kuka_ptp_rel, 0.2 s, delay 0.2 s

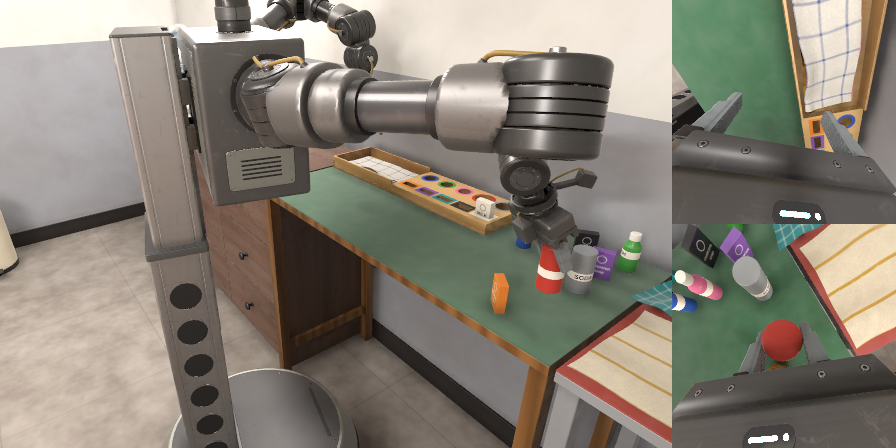R joints 108 63 -120 124 -60 -26 -32, 509 -402 114, 47 -3 -88, -6 -100 0, 43. L joints 121 46 -123 125 -69 11 67, 436 317 167, 0 0 -100, 99 -16 1, 110. Torso joints 706. Base. Camera -97 -956 547, 30 84 -44, 94 -34 -2

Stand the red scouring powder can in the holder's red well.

R: PTP_REL {A1 0.57, A2 -7.02, A3 0.64, A4 0.47, A5 -1.07, A6 0.75, A7 5.96}
R: GRIP(40.5)
L: PTP_REL {A1 -0.08, A2 -0.11, A3 0.02, A4 0.11, A5 0.04, A6 -0.12, A7 0.21}
SET_torso({t1 0.9})
